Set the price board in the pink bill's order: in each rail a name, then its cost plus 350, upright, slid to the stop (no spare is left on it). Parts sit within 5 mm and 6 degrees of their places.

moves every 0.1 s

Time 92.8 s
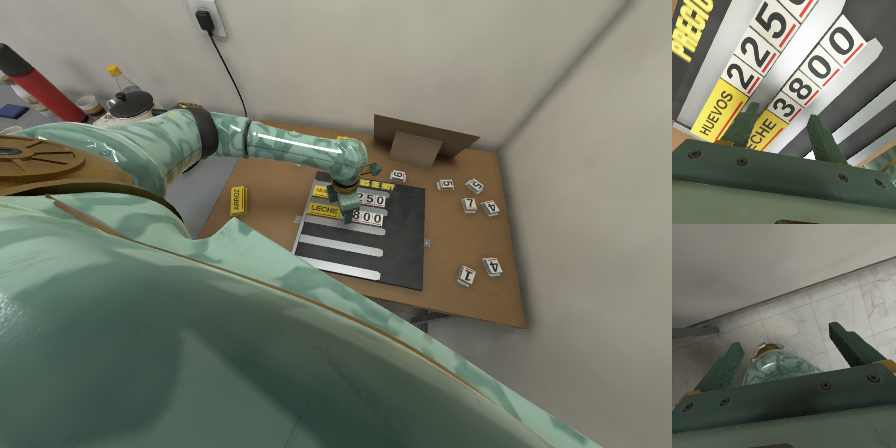C563 R565719196531592477468488406110e534607172 L497647337501600500530500405063e428574335 E532563

L433501512500465501500
L433500512499465500500
L433500512499466500500
L433500513500466501500
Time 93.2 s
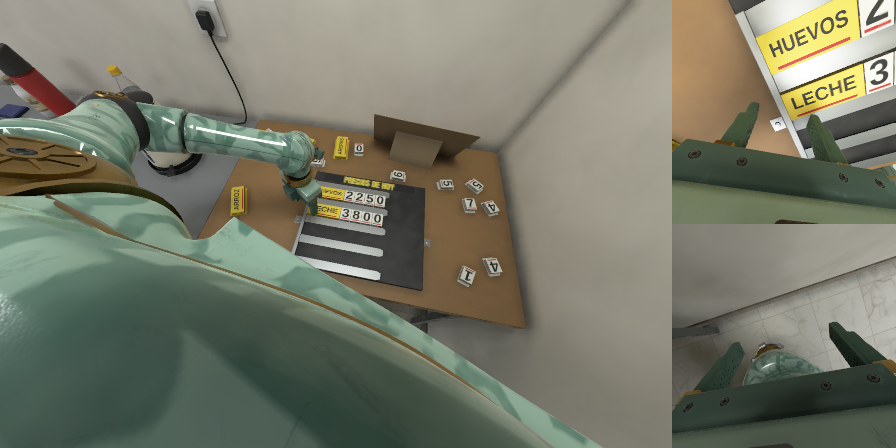C563 R565719196531592477468488406110e534607172 L469647342501600500573499432063e404565329 E532563

L433501513500466501500
L433500512500466500500
L432500512500466500500
L435500512499467501500
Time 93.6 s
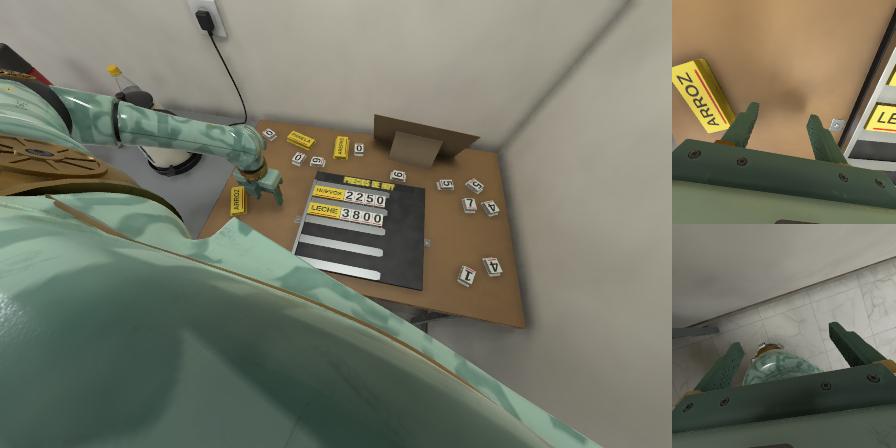C563 R565719196531592477468488406110e534607172 L441647347501600501597499476063e387552320 E532563

L441500511499470501500
L451503509500475501500
L462508507500481500500
L476508504500488500500
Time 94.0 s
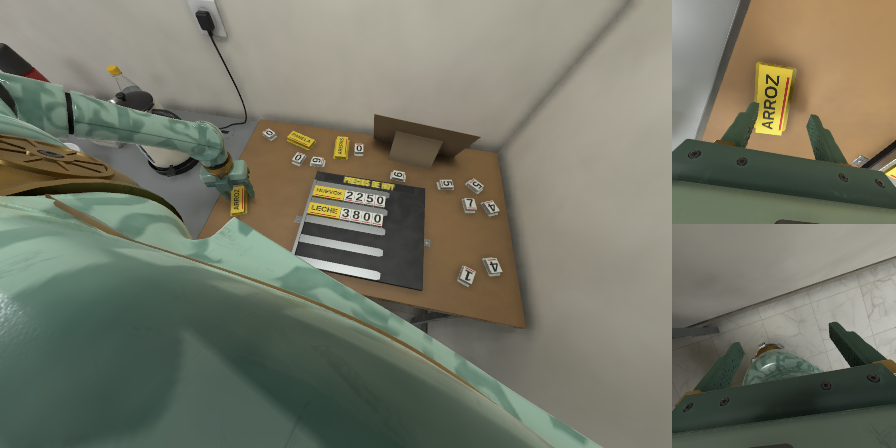C563 R565719196531592477468488406110e534607172 L420648351500600500599500514063e382544315 E532563

L490504502
hold
hold
hold
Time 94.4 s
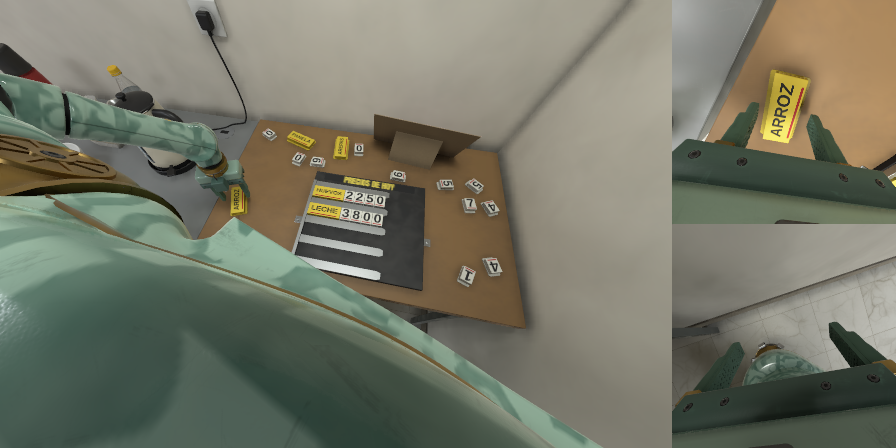C563 R565719196531592477468488406110e534607172 L417649351500600500598500518063e382544314 E532563

hold
L500506498
L499512497
L499511498
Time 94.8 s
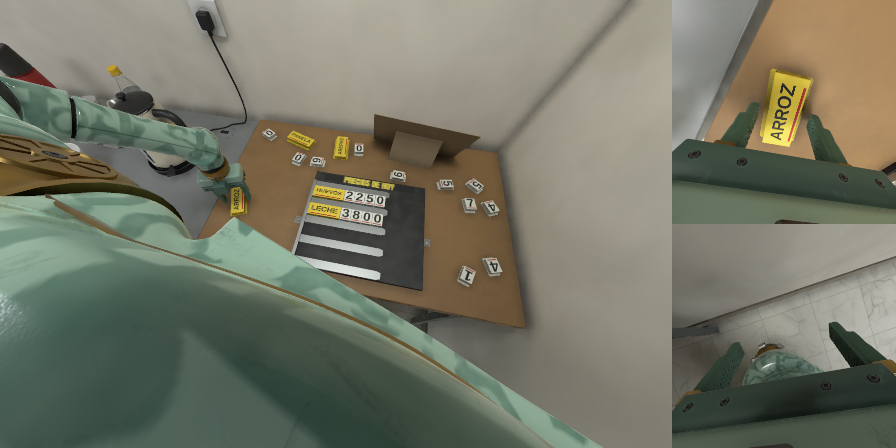C563 R565719196531592477468488406110e534607172 L417653351500600500598500518063e382546315 E532563

L499506500500500500460
L500502500500500500460
L500500499500500500460
L500500499500500500490
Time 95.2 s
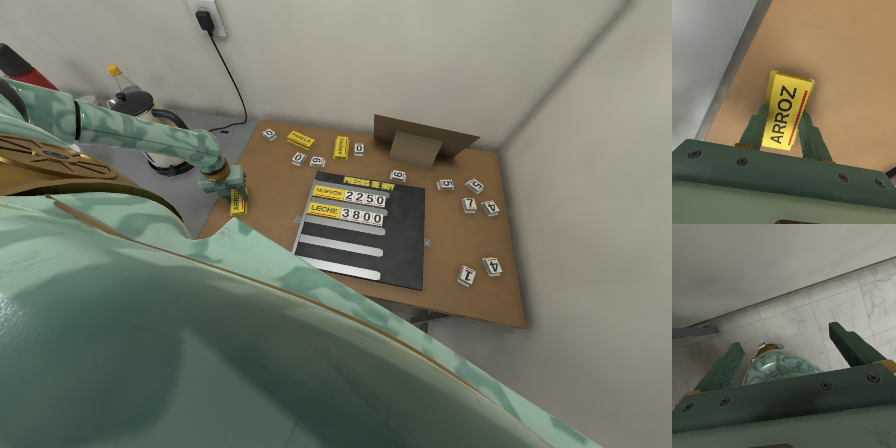C563 R565719196531592477468488406110e534607172 L417654351500600500598500517039e383547315 E532563

L500498500500500500490
L500487500500500500490
L503476500
L516474495500506500500
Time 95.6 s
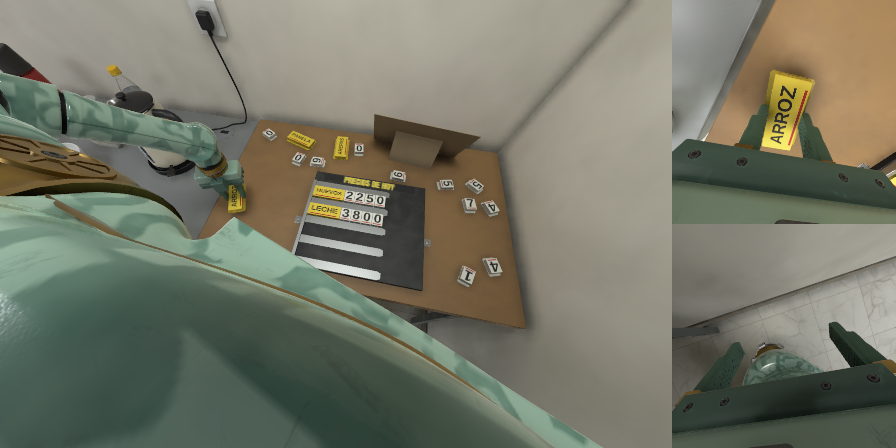C563 R565719196531592477468488406110e534607172 L417649351500600500598500518039e382543314 E532563

L532479490500514500500
L548489485500521500500
L559496481500526500500
L566499479500528500500
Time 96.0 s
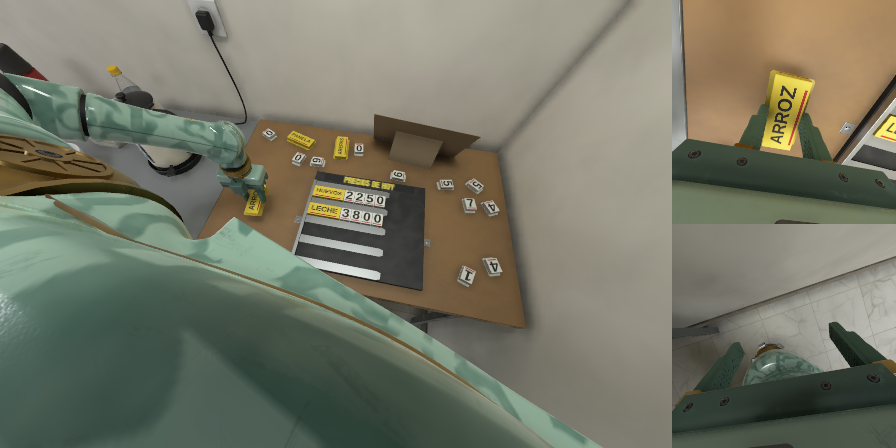C563 R565719196531592477468488406110e534607172 L439643344500600500599500484039e384547317 E532563

L569499478500530500500
L570499477500530499500e536535524
L570499477500530499500e543535524
L570499478500531499500
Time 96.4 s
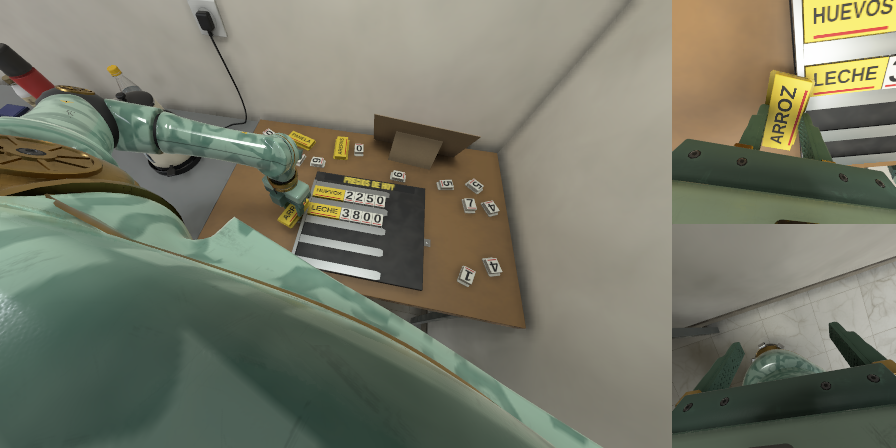C563 R565719196531592477468488406110e534607172 L464643336500600500585500448039e398562326 E532563

L570499477500531500500
L570499477500530500500
L569499477500530499500
L569499477500530499500
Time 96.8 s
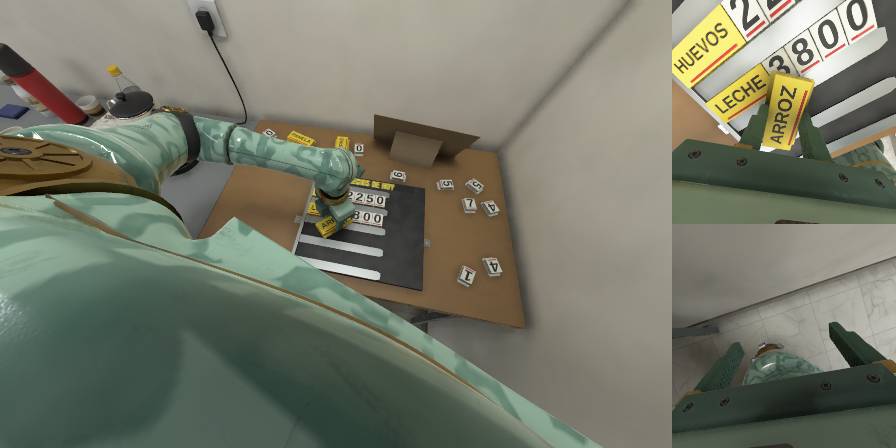C563 R565719196531592477468488406110e534607172 L497643325500600500549500413039e424575333 E532563

L569499476501531499500
L570499476501531499500
L569499477500530499500
L564498479500527499500
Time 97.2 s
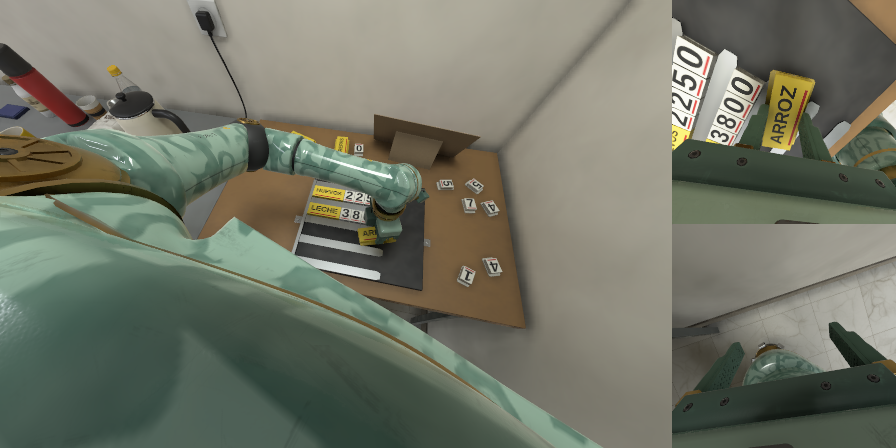C563 R565719196531592477468488406110e534607172 L527643316500600500506500400039e454581333 E532563

L556500481500524499500
L544507485501520499500
L531513489500514499500
L516510495500507499500
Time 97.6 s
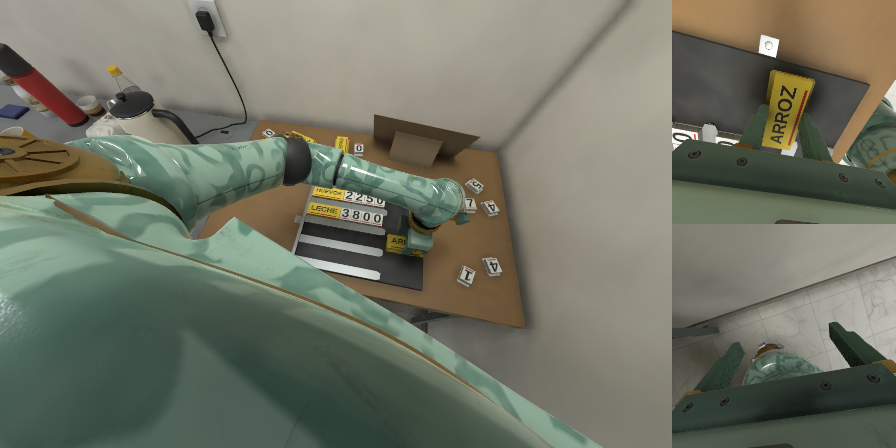C563 R565719196531592477468488406110e534607172 L543646310499600500482500402039e474582325 E532563

L505504499
hold
hold
hold
hold
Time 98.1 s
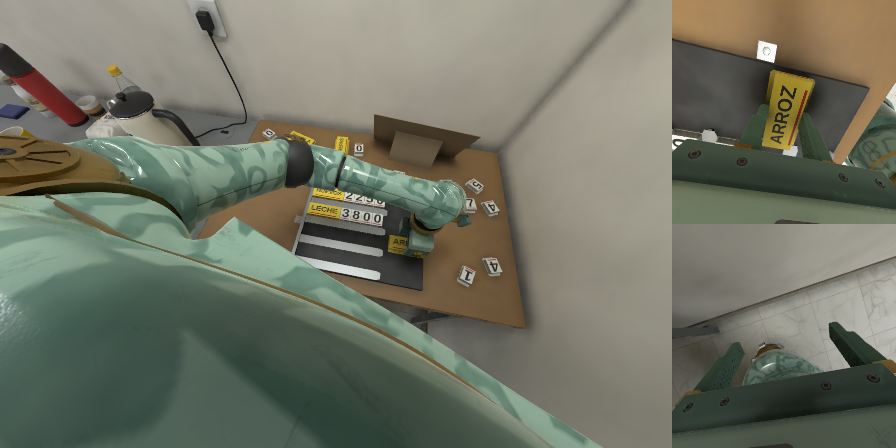C563 R565719196531592477468488406110e534607172 L544647310500600500480500402039e475583325 E532563

L499506502
L499512504
L498511503
L496506502
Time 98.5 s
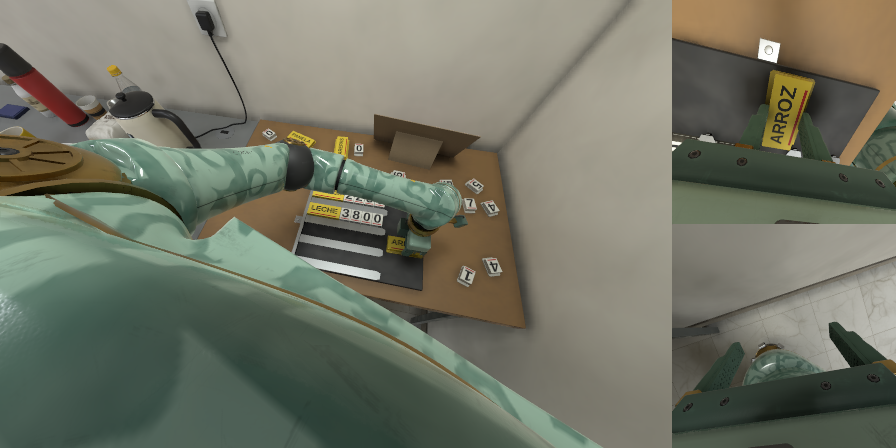C563 R565719196531592477468488406110e534607172 L544651311500600500480500402039e474584323 E532563

L491502502
L484500503
L471500506
L459501509
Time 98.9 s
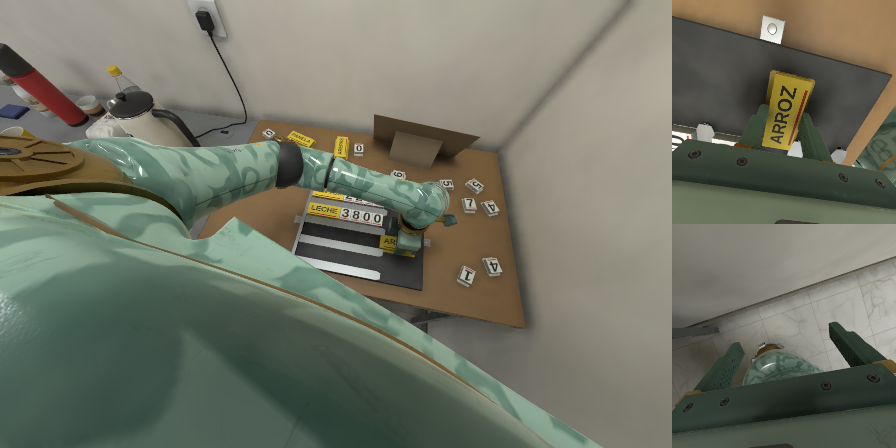C563 R565719196531592477468488406110e534607172 L539651312500600500480500402039e467584326 E532563

L451501510
L449501510
L458501509e459499506
L471500506500501500524e471500502
